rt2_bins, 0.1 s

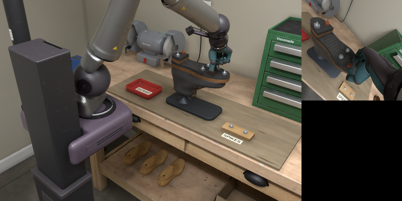R 521 -174 229, -2 0 -100, 96 27 -2, 14, tips 17 26 106, 17 68 107, 6 43 74, -10 40 66, -22 39 59. Base. Camera -453 -669 727, 66 55 -51, 65 -76 1

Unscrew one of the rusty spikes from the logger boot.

0 128 128 128 127 127 106 216 128 128 128 128 128 128 128 128 128 128 128 128 128 128 128 128 128 128
